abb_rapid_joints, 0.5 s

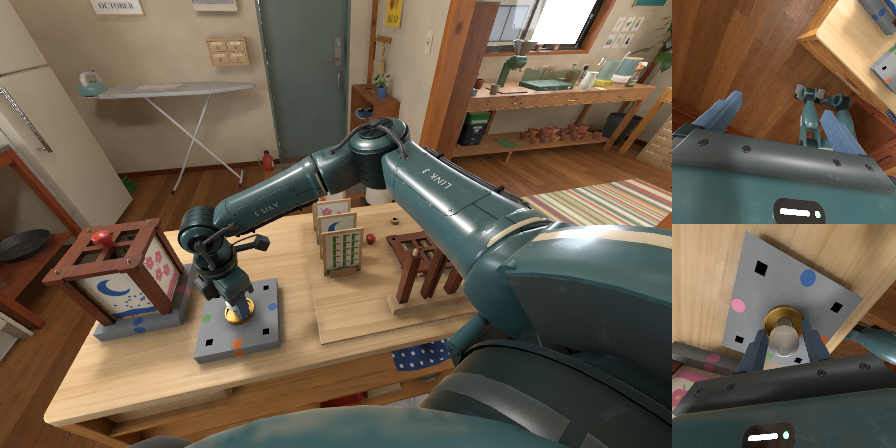R joints 92 18 -110 90 -88 70 146, 462 -47 62, 0 0 -100, -97 -26 0, 47. L joints -5 116 23 109 120 -97 27, 352 385 342, 0 0 -100, 0 -100 0, 110. Torso joints 393. Base. Head -35 40. Camera 99 -49 530, 63 -44 -64, -57 -82 0
T_ROB_R: MoveAbsJ [91.7,18.1,-110.2,89.7,-88.0,70.3,145.9], vmax, fine, tool0;
T_ROB_R: g_MoveTo 46.6;
T_ROB_L: MoveAbsJ [-4.7,115.5,22.7,109.4,119.9,-96.5,27.4], vmax, fine, tool0;
T_ROB_L: g_MoveTo 110.0;
Set_torso [392.7];
Set_base [0.0,0.0,0.0];
Set_head [-34.9,39.9];

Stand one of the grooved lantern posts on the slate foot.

T_ROB_R: MoveAbsJ [102.1,23.5,-106.0,96.7,-80.0,77.7,143.2], vmax, fine, tool0;
T_ROB_L: MoveAbsJ [-4.6,115.9,22.9,109.0,120.3,-96.8,27.3], vmax, fine, tool0;
Set_torso [389.4];
Set_base [-0.2,-0.2,0.0];
